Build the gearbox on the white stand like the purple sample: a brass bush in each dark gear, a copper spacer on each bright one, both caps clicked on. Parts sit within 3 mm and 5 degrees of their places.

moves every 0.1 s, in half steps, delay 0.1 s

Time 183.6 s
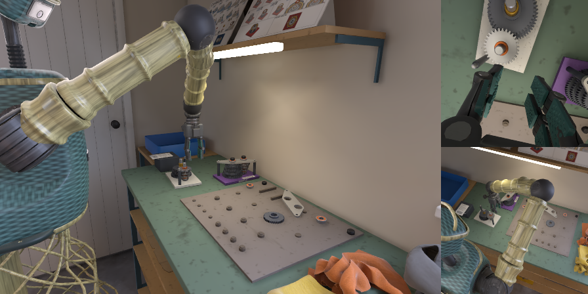C515 R476589543502600495592500540046e486468442

R569502423500500500500e524504419
R570504425e521506418
R570504425500500500500e518510418
R570504425502500499500e515510420
R568508426e513512422
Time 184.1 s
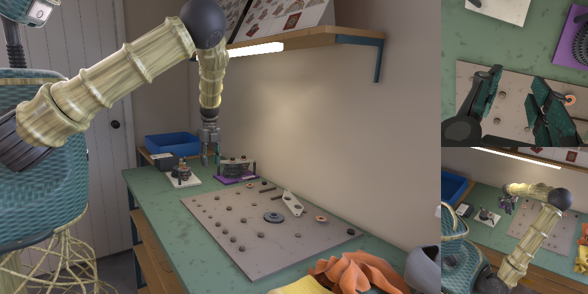C515 R494589524502600496592500540046e491470423

R567512424500500500500
R568516426501500502500
R570518425e511524429
R568520426e510526430
R568520426500500500500e507526432
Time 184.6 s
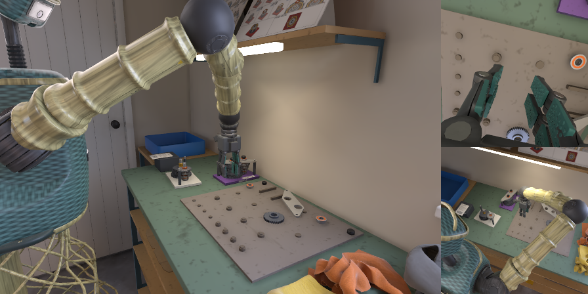C515 R515593501501600498591500540046e495476398

R568520426e504526435
R568520426502500499500e503526438
R567520427e502528439
R567520427
R564520430500500500500
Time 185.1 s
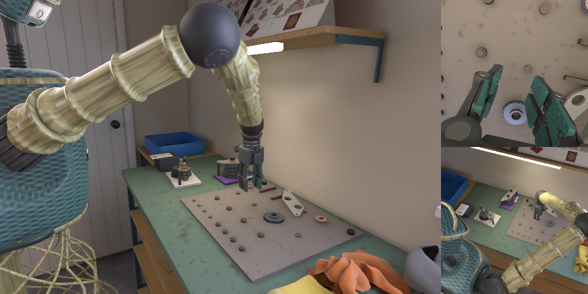C515 R534599480500600499591500541046e496484381

R560516435
R550514444500500500500e500526462
R538512458
R528508472502500499500
R516504482
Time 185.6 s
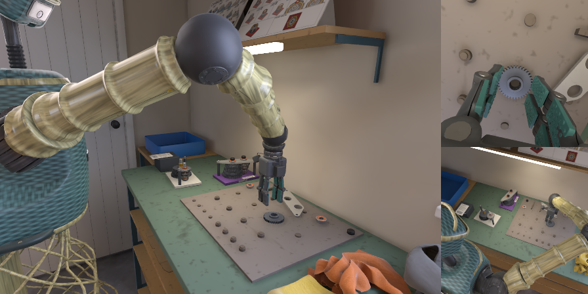C515 R548604465500600500591500541046e496490372

R506500492
hold
hold
R498500501
hold
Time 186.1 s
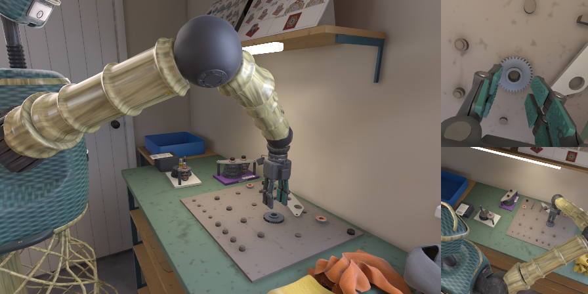C515 R550604463500600500591500541046e496490371

hold
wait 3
R498516501
R498532501
R498540501
R498538501e511520507
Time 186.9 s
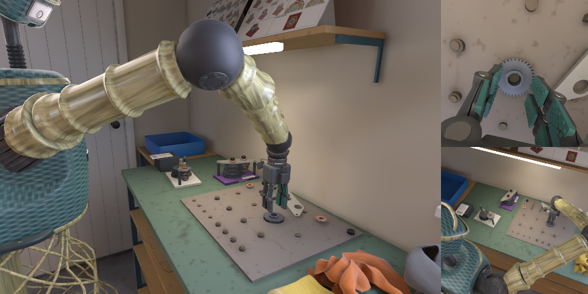C515 R549610463500600500591500541046e497492373

R498532501
R500522500
R498514501
R498506501
hold
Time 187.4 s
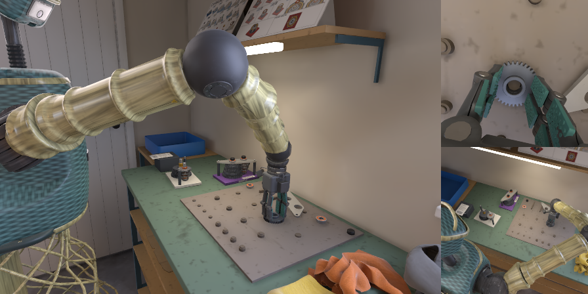C515 R549616463500600500591500541046e499495374

R498498501500500500460
R498498501500500500460
R498500501500500500460
R500500500500500500490
R500500500500500500490
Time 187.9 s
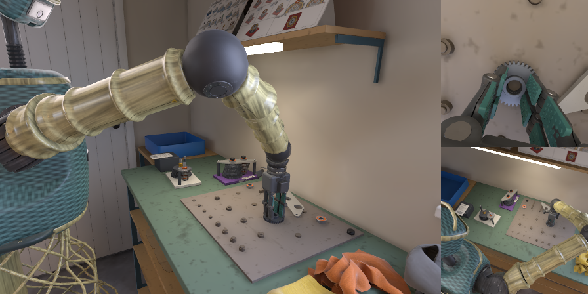C515 R549615463500600500591500541031e499495374

R500500500500500500490
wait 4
R498482501
R497464503
R489444512e488476492
R476436525e489472499
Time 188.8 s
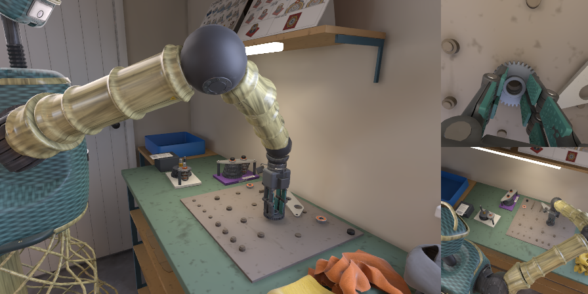C515 R548609464500600500591500541031e497492373

R460446546e493470516
R441462564e497468534
R432470574e500468547
R431472577500498500500e501470551
R431472577e499472552
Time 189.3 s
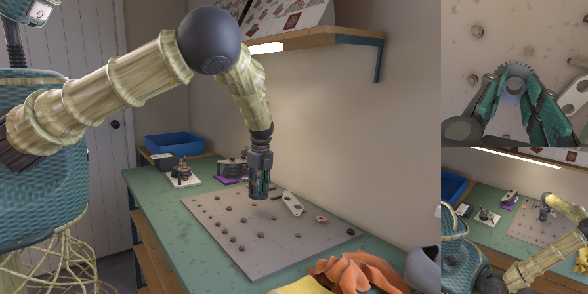C515 R533598481500600500591500541031e496483382

R430472575500498500500e498472554
R430474575
R430472575501498502500
R430474575e494476559
R430472575e494480559
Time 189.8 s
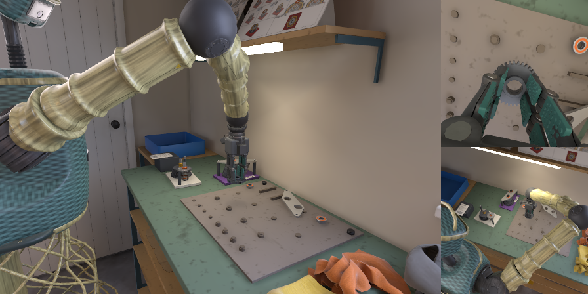C515 R514592501500600500591500542031e495475398

R430474575500498500500e494480565
R430476575
R430482575501498502500
R428484577501498502500e487486573
R428490577e487492575
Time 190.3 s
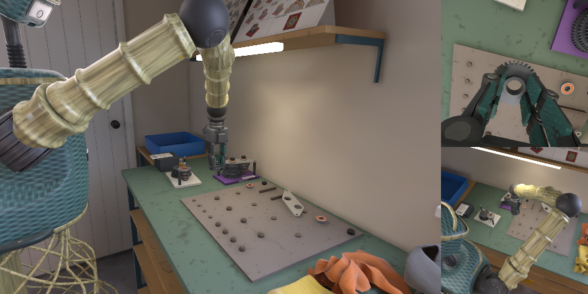C515 R495586522500600500590500544031e491469418

R430494578500498500500e487492578
R430496578e485494580
R428496577501498502500
R428498577
R428496577e475500580
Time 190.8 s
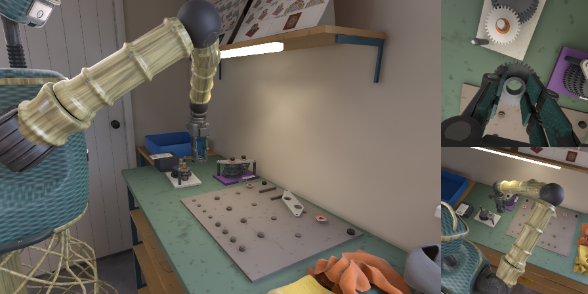C515 R475586544500600500589500545031e486467441

R428498577500498500500e475504580
R432498574e472504577
R438498566e473504568
R446500557e476506559
R459508544
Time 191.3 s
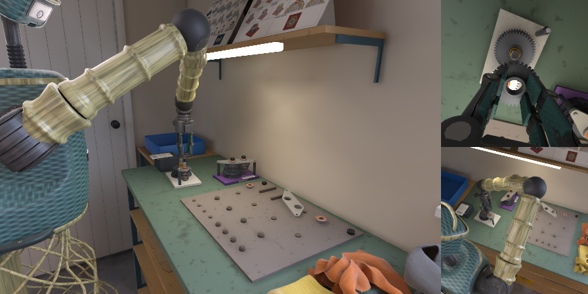C515 R458586563500600499589500546031e479468461

R470514533
R484518518
R495518507
R500510500
R500502497500498500500
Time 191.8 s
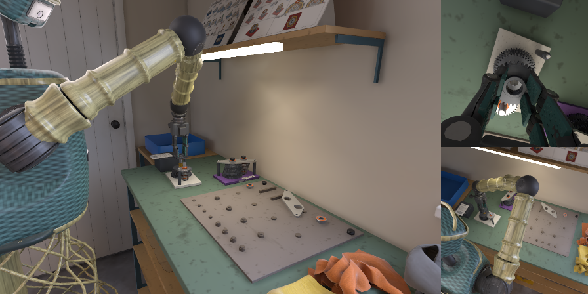C515 R454590568500600500589500546031e476471467

hold
hold
R498514501
R498530501
R500532500e508518509
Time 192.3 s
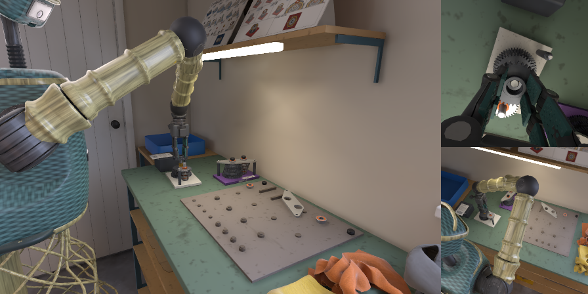C515 R453594568500600500588500547031e477472469

R500524500
R499514498
R499508498
R500510500
R500516500
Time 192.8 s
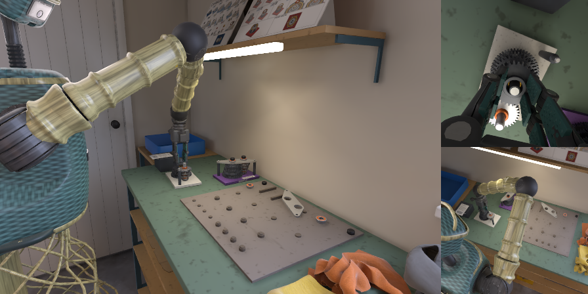C515 R453599567500600500588500547031e478475470

R500514500
R500510500
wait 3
R500502500500500500510
hold
hold
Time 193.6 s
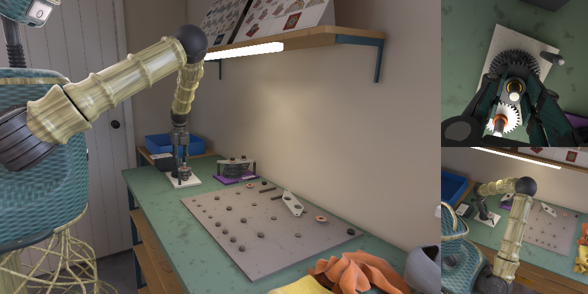C515 R453601568500600500588500547031e478476471

hold
hold
hold
hold
hold
hold
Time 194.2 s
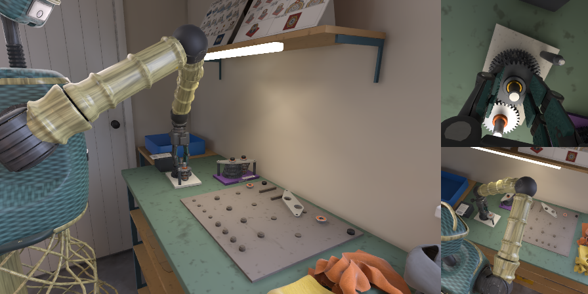C515 R454602568500600500588500547041e478476471

R500484500
R500462500e500484482
R503444497e501478473
R508438494500500500529e500474469
R524454483500502500500
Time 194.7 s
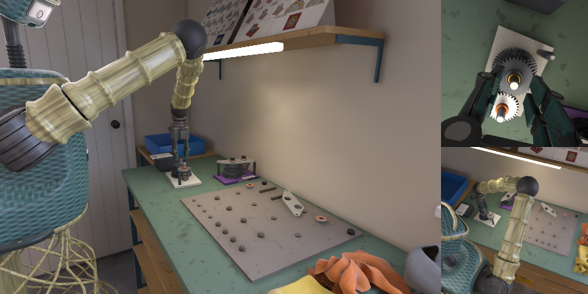C515 R455591567500600500588500547042e477471466

R547478469
R568494454501504502500
R582500446501506502500e537506431
R585500443501506502500e537510428
R587502442500506500500e531508431
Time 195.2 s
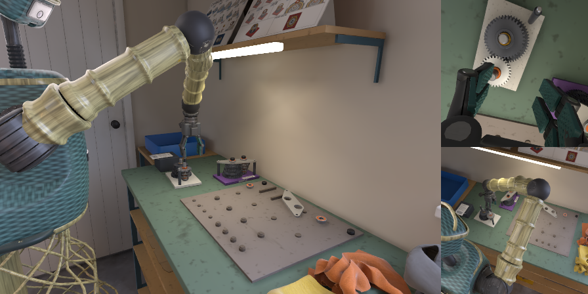C515 R473588555499600501590500543070e485471450

R587502442500508500500e528508433
R585502443502508499500e526510434
R587502442502506499500
R587504442501506502500
R588502443501508502500e521516437
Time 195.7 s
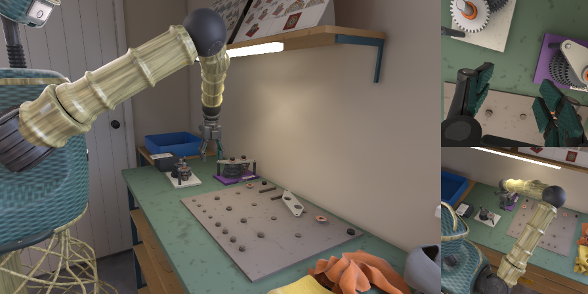C515 R497589539499600503593500537070e492474431

R587504445500506500500e520518439
R585506443502506499500e517518442
R585508443502508499500e515520446
R585512443500508500500e515524449
R588516443500506500500e514526455
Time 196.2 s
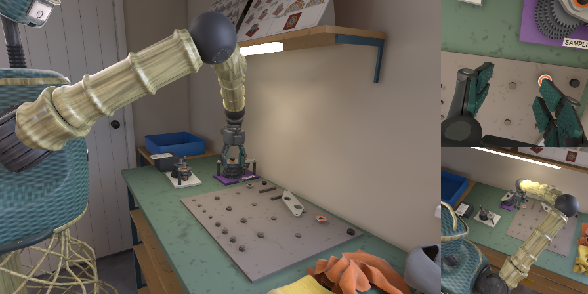C515 R521591523498600504595500531070e497480415

R585520443500506500500e513528456
R584520444502506499500e513528459
R584522444502506499500e512530461
R585524443502508499500e512532464
R584524444502508499500e512534467
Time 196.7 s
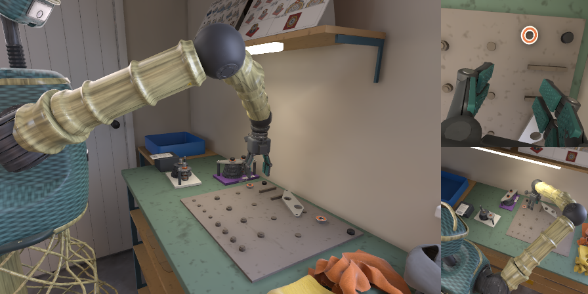C515 R545597507498600506597500525070e501489404

R584524444500506500500
R581522444500506500500
R578520449502508499500
R565518457502506499500
R553514464502504499500e509528485
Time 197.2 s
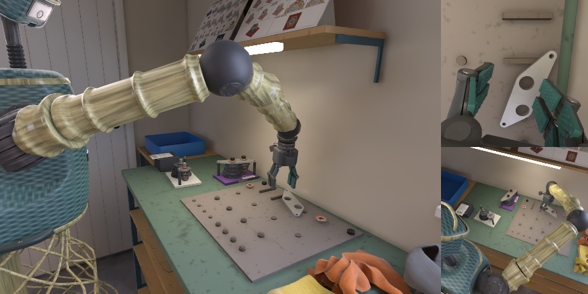C515 R566603493498600507598501519070e504497399

R538510474
R524506485500502500500
R511502494
hold
R500498500
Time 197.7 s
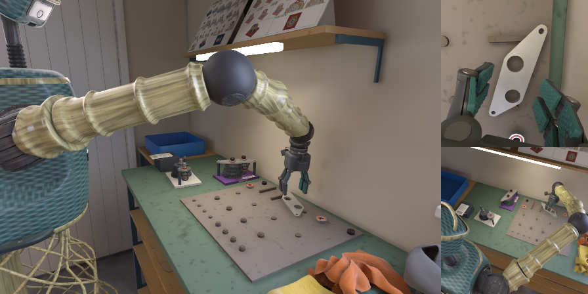C515 R572604489497600507598501518070e505501397

hold
R500500500
R498512501
R498528501498500501500
R500538500
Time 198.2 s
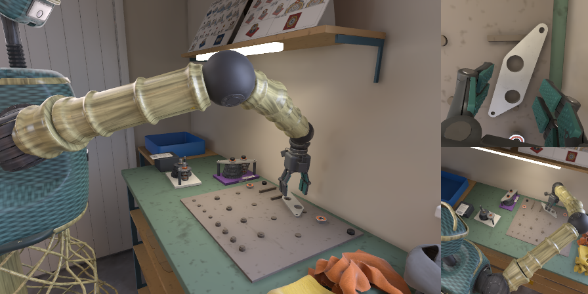C515 R572607489497600507598502518070e506502398

R500540500498500501500
R500534500
R498528501
R498516501e503512500
R499508498e503508500
